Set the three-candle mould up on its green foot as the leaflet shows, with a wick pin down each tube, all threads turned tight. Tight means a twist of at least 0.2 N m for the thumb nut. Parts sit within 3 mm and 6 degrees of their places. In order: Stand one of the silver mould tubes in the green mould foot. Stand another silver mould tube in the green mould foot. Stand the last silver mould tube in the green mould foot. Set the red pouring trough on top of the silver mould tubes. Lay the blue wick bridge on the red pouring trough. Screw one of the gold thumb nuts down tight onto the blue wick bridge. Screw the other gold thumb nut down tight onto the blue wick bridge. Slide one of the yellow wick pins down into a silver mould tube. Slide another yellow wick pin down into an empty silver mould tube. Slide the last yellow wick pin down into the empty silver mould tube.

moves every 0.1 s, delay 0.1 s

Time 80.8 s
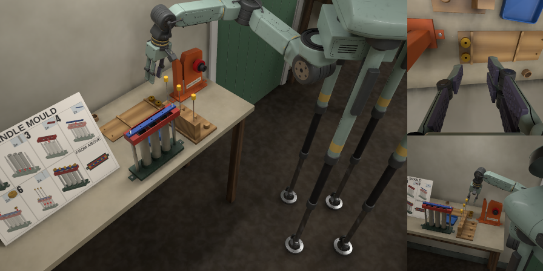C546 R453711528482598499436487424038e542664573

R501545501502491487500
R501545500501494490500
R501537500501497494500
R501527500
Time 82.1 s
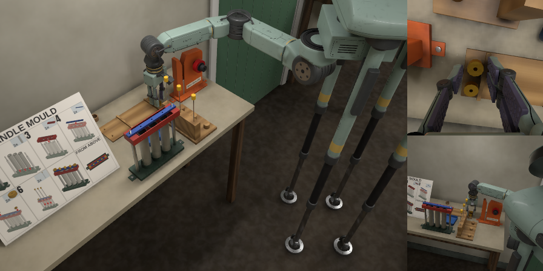C546 R453740528500600500445500417038e534677568

hold
hold
R500500500499500500479
hold
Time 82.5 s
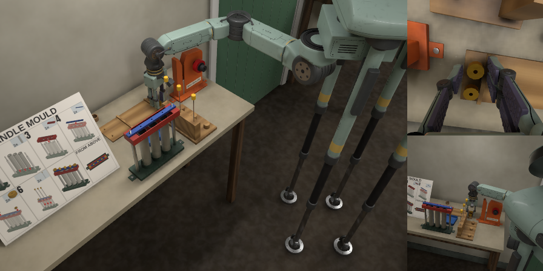C546 R453741528500600500445500417038e534678568

hold
hold
hold
hold
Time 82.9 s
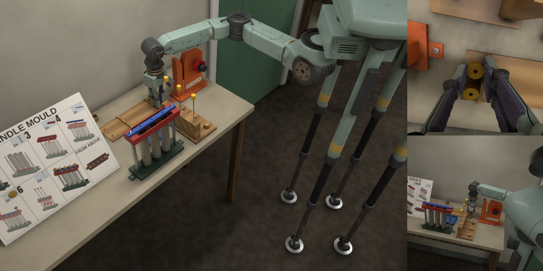C546 R453741528500600500445500417025e534678568

R500500500500500500491
hold
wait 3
R500490500e500499500
R500479500
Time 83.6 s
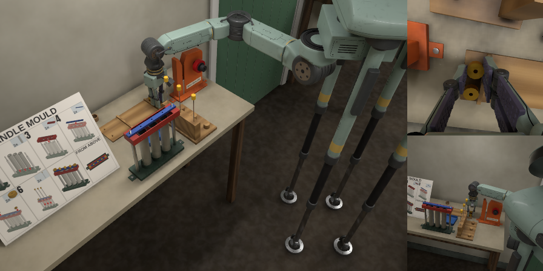C546 R453741528500600500445500417025e534678568

R500466499500498500500
R500456498501496500500
R499450494500492500500
R498450490500488500500
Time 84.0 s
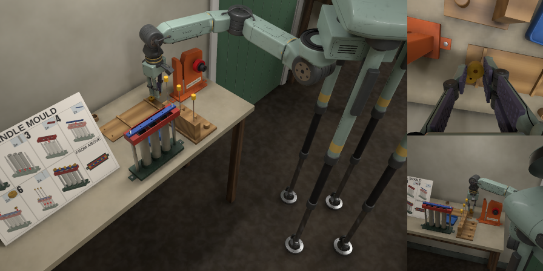C546 R453725527499600500448500414025e534672568

R498449485500484500500
R498451479500482499500
R496455472500481499500
R495461466501482500500
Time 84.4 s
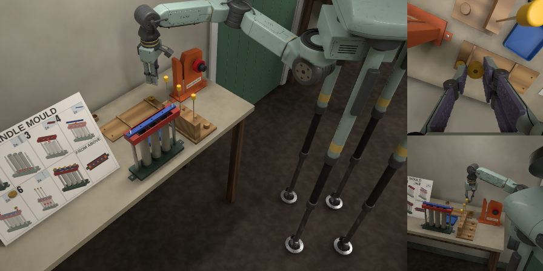C546 R452704520500600499470500405025e531662563

R495468460501482500500
R495475455500482500500
R494481451500482500500
R493486450500482500500
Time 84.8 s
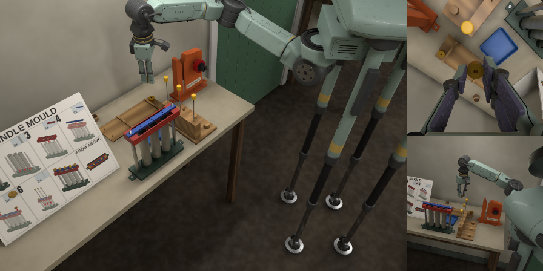C546 R450691502500600500497500400025e524654552

R493491449500482501500
R494493448499482501500
R494492447500482500500
R493491448500482500500
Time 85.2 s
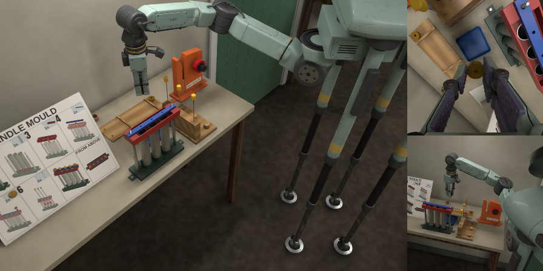C546 R448687480500600500524500403025e516652537

R493489449500483501500
R494487450500486501500
R494488449500490501500
R494492449500494501500
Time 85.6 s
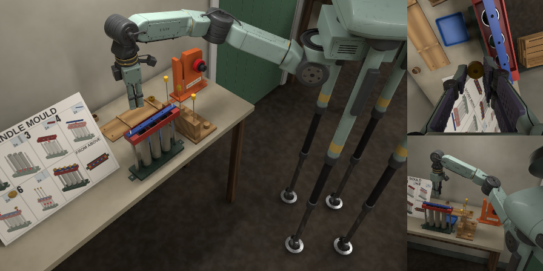C546 R445682458501600500546500411025e510649516

R494502456
R495511464
R497515480
R499515492
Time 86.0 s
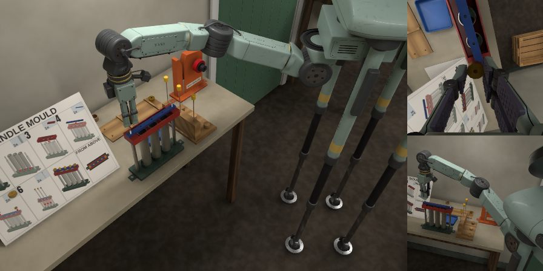C546 R443684440500600501549500413025e509649497

R499509499
hold
hold
hold
R501501500
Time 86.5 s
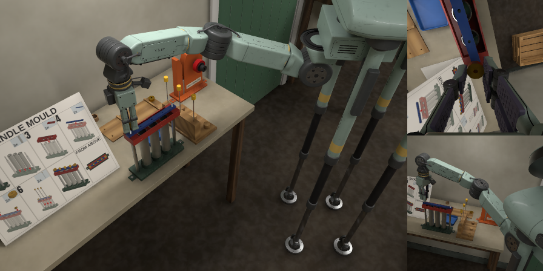C546 R443687439500600500549500413025e508651496

R501502500
R501503500
R500504500
R500506499
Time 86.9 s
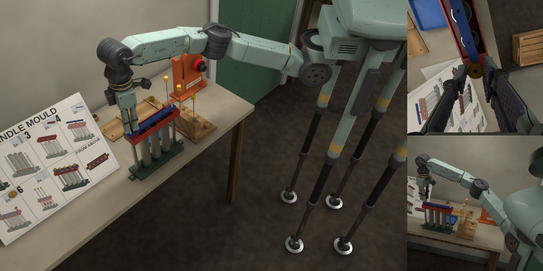C546 R443688439500600500549500413025e508652497

R500507499
R500500500
hold
hold
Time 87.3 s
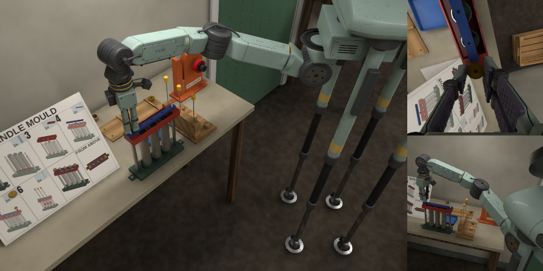C546 R443688439500600500549500413025e508652497

hold
hold
hold
R500497500
R500495500
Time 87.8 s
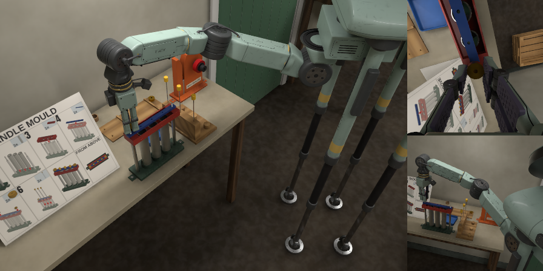C546 R443688439500600500549500413025e508652497

hold
hold
hold
R500500500500500499500
R500500500500500498500
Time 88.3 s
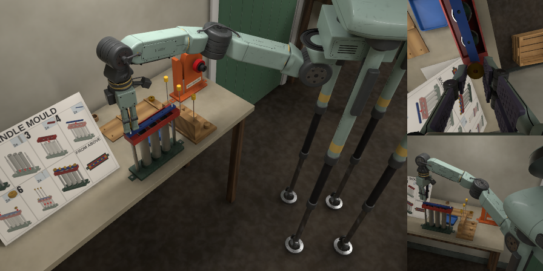C546 R443687439500600500549500413025e508651497

R500500500501500497500
R499500500502500497500
R499501499502500497500
R500502499
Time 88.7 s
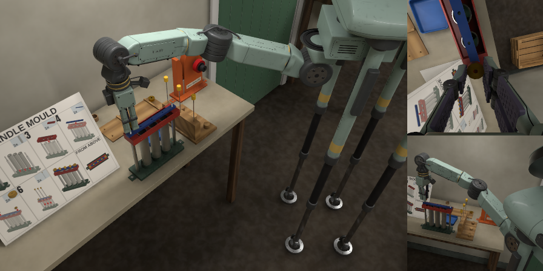C546 R443687439504600501549499413025e509652492

R500504500500500500500
R500505501
R500505501
R500507500
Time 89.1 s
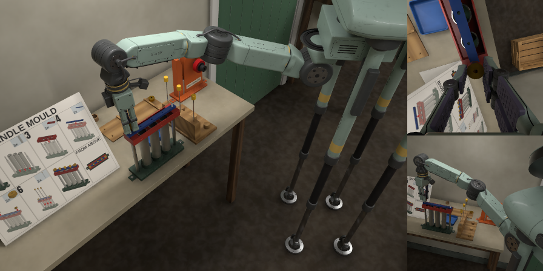C546 R443688439505600502549500413025e509652492

R500500500
hold
hold
hold
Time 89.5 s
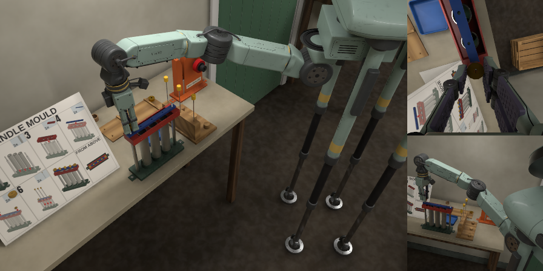C546 R443688439505600502549499413025e509652492

hold
hold
R500498500
R500495500
hold
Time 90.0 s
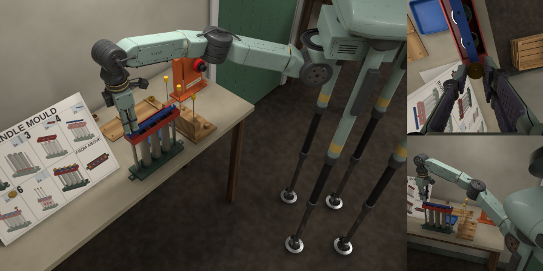C546 R443688439505600502549499413025e509652491

hold
hold
hold
R500500500500500499500
hold
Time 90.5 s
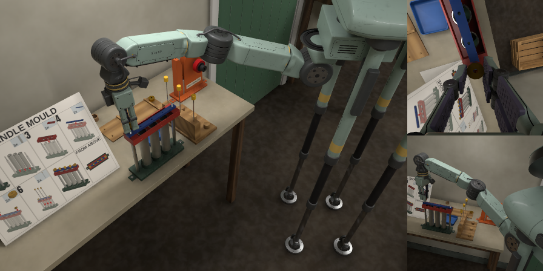C546 R443687439505600502549499413025e509652491

R500500500501500499500
R500500500501500498500
R500501500
R500503499
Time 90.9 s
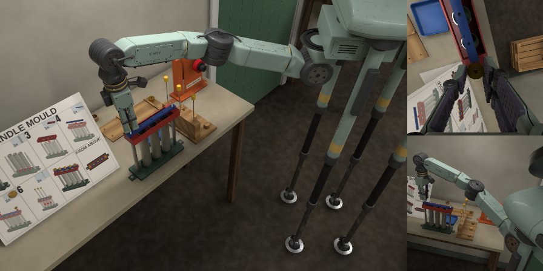C546 R443687439508600503549499413025e509652488

R500504500
R500505500
R500506500
R500507500
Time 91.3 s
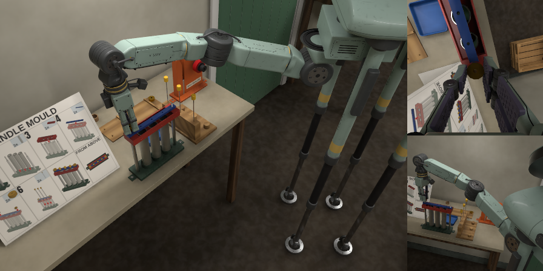C546 R443688439507600503549499413025e509652488

R500506501
hold
R500499500500500500500
R501499501
hold
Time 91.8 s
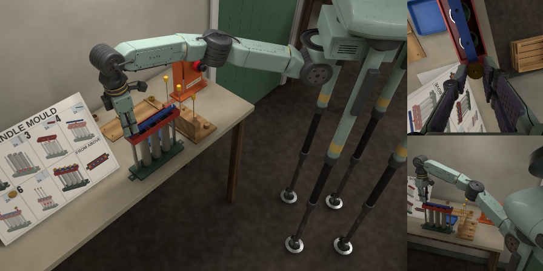C546 R443690439507600503549499413025e508653489

hold
hold
hold
R501499501499498504510
R501499501497496507507
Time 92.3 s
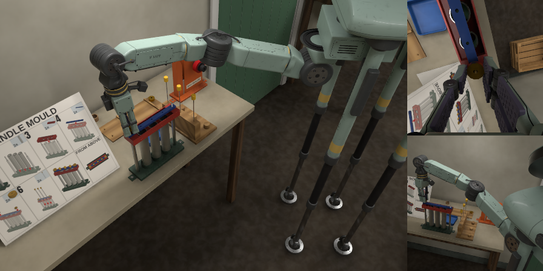C546 R443690439506600502549499413025e508653492

hold
R500500500499501502487
R500501498500505500500
R500500500500510500500
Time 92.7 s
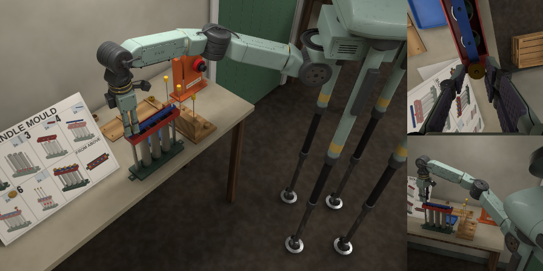C546 R443690439500600500551500414028e508653498

R500500500500527500500
R500500500500545500500
R500500500500554500492
R500500500500555500500
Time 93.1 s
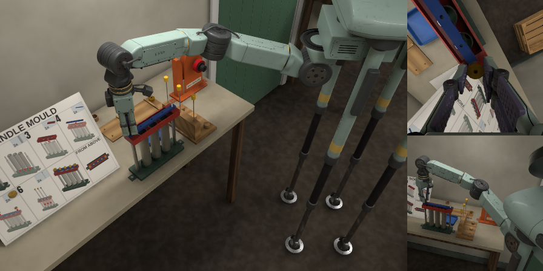C546 R443690439500600500515500401025e508653497

R500500500500556500500
R500500500500556500500
R500500500500555500500
R500500500500557500500
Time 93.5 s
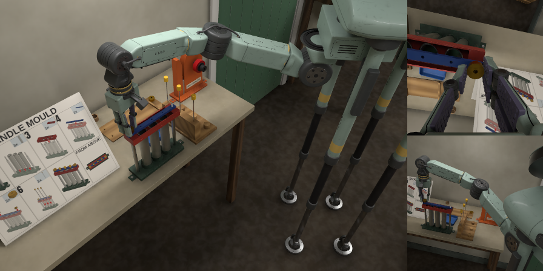C546 R443690439500600500438500422025e508652497

R499500500500557500500
R499500500500556500500
R499500500500557501500
R499500500500557501500
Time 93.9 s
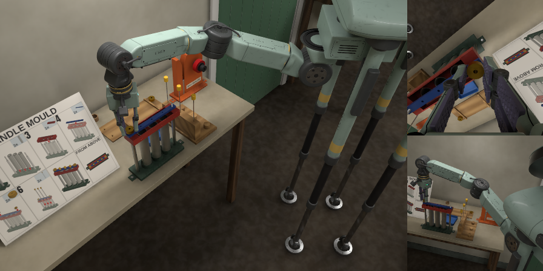C546 R443690439501600500400500492025e508651497

R499500501500555500500
R499500501500555500500
R499500501500557500500
R499500501500557500500
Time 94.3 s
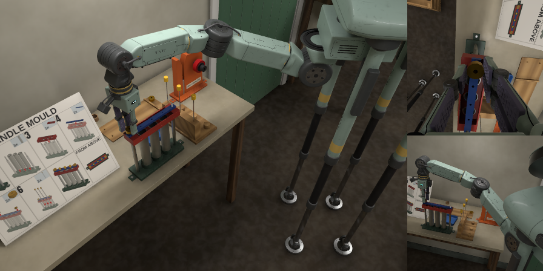C546 R443690439500600500427500568025e509650498

R499500501500557500500
R499500501500557500500
R499500501500557500500
R499500501500555500500
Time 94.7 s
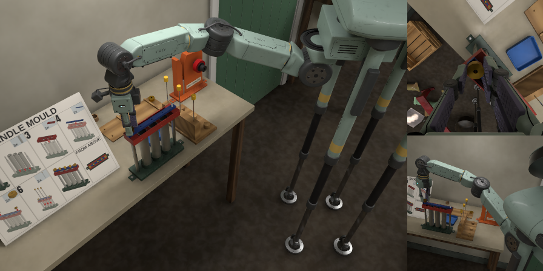C546 R443690439500600499511501599025e509648498

R499500502500557500500
R499500502500556500500
R500500502500556500500
R500500502501556500500
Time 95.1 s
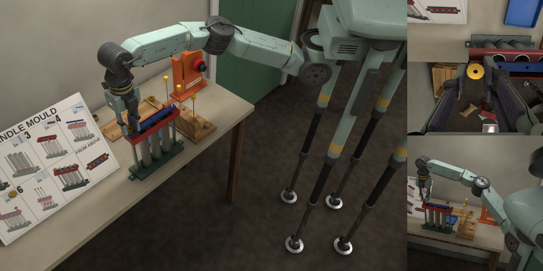C546 R443690439500600499575501566025e510647498

R500500502501557499500
R500500502500557499500
R500500501500556500500
R500500501500552500500
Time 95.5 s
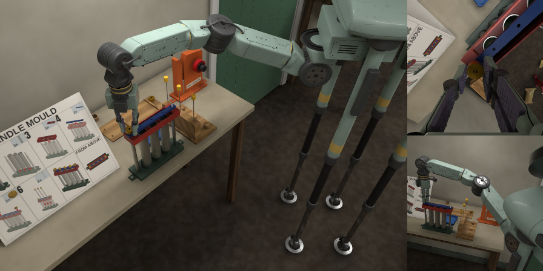C546 R443691439500600499600500490025e510646497

R500500501500533499500
hold
R500500501501502500500
hold
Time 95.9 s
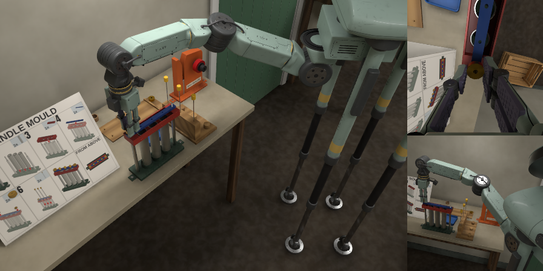C546 R443691439500600499583500444025e511645497

hold
R500500501500497500510
R500500501500491500507
R500500501500473500500
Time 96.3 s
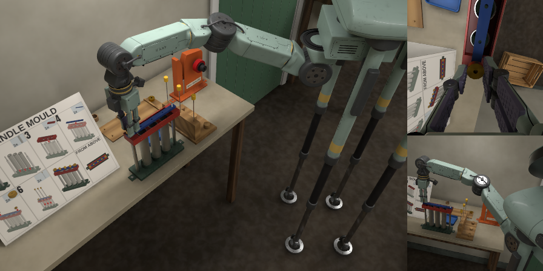C546 R443691439500600500584500446027e511645497

R501499500500454500500
R501500499500445500500
R500500499500443500500
R499500500500443500500
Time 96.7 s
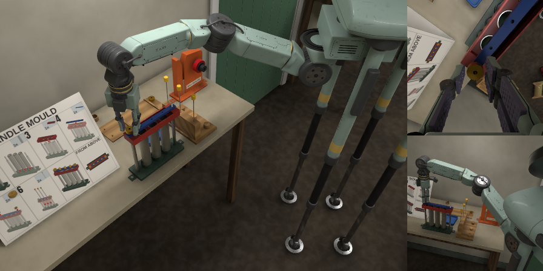C546 R443690439500600500600500498032e510646498

R500500500500442500500
R500500500500443501500
R500500500500445501500
R500500500500444500500
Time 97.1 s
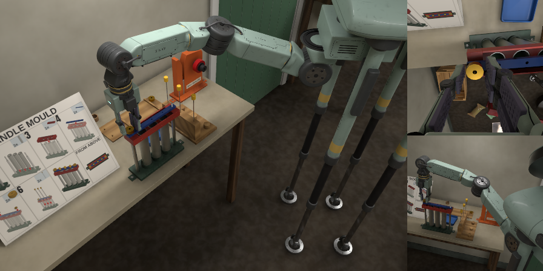C546 R443690439500600500560500580032e510648498

R500501500500443500500
R500500500500443500500
R500500500500443500500
R500500500500443500500
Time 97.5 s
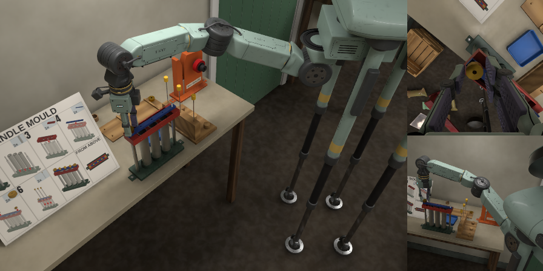C546 R443690439500600500492500600032e509649498

R500500500500443500500
R500500500500444500500
R500500500500443500500
R500500500500444500500
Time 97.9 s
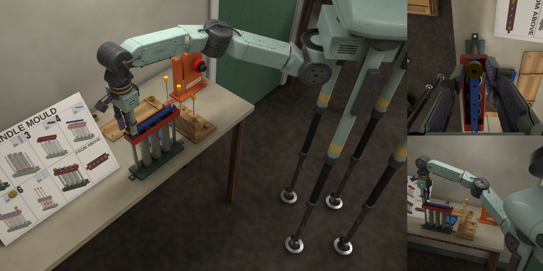C546 R443690439500600500420500561032e509650498

R500500500500444500500
R500500500500443500500
R500500500500444501500
R500500499500443501500
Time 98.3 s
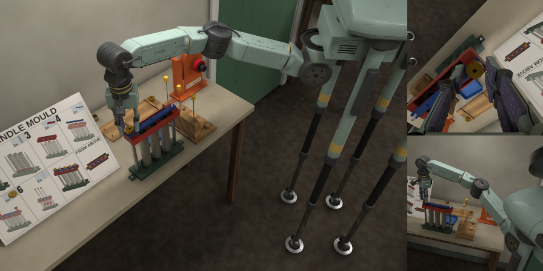C546 R443690439500600500404500472032e508652498

R500500500500444500500
R500500500500443500500
R500500500500443500500
R500500500500443500500
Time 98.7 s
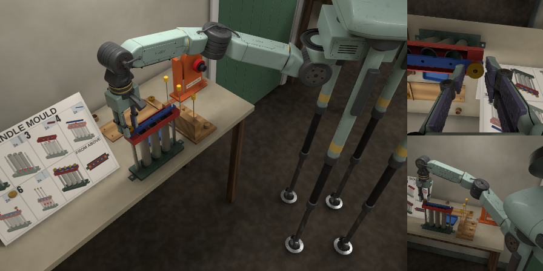C546 R443690439500600500447499415032e508652498

R500500500501443500500
R500500500501444500500
R500500500500448500485
R500500500500470500500
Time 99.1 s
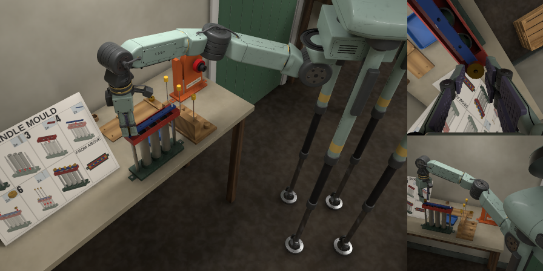C546 R443690439500600500528500404032e508653497

R500500500500496500500
R500500500500525500500
R499500500500546500500
R499500500500556500500
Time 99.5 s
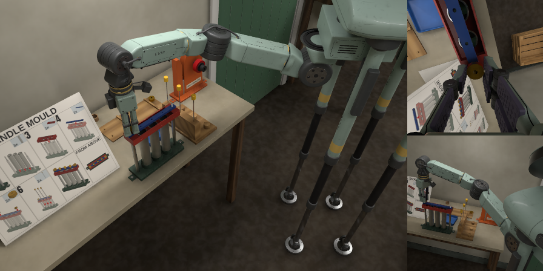C546 R443690439500600500540500408025e508653498

R499500500500556500500
R499500501500556500500
R499500501500557500500
R499500501500557500500
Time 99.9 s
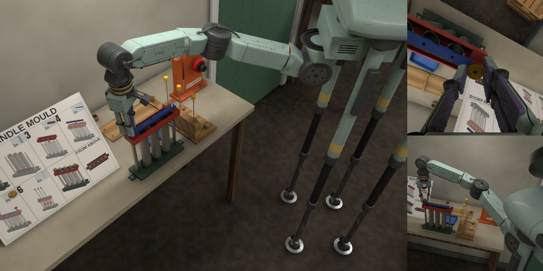C546 R443690439501600500460500408025e508652497

R499500501501556500500
R499500501501556500500
R499500501500557500500
R499500501500557501500
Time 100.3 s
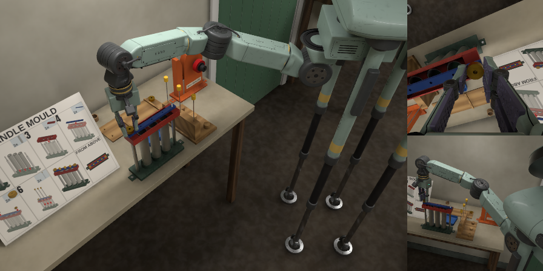C546 R443690439501600500406500467025e508652497

R499500501501557500500
R499500502501557500500
R500500502500557500500
R500500502500556500500
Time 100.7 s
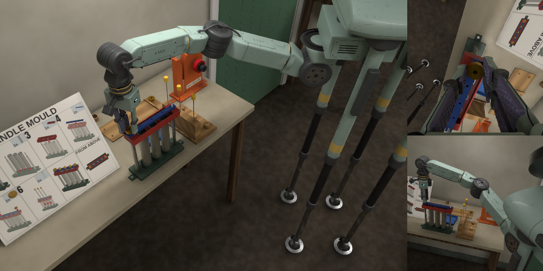C546 R443690439500600500412500548025e509650497

R500500501501557500500
R500500501501557500500
R500500501500557500500
R500500501500556500500
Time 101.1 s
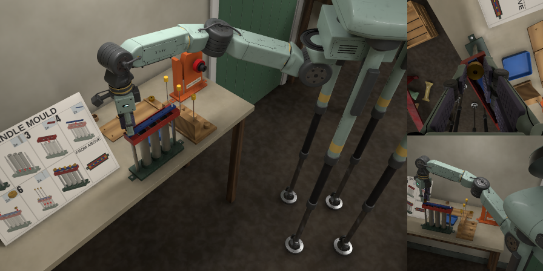C546 R443691439500600500476500597025e509649498

R500500501500556499500
R500500501500557499500
R500500501500557500500
R500500501501557500500
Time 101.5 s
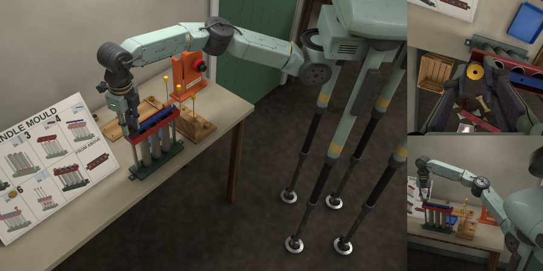C546 R443691439500600499555500584025e509648498

R500500500500556500500
R500500500500555500500
R500500500500557500500
R500500500500557500500
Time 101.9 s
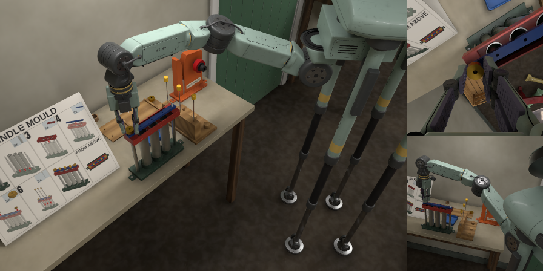C546 R443691439500600500599500516025e510646498

R500500500500552500500
R499500500500533500500
hold
R499500500500502500500
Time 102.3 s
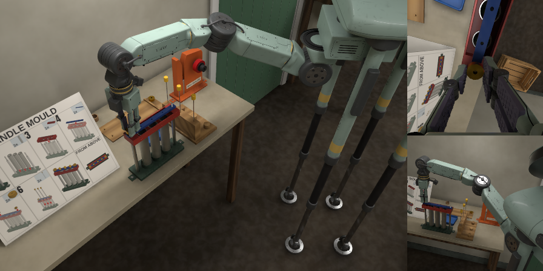C546 R443691439500600500585500448025e511645497

hold
hold
R499500500500496500510
R499500500500490500508
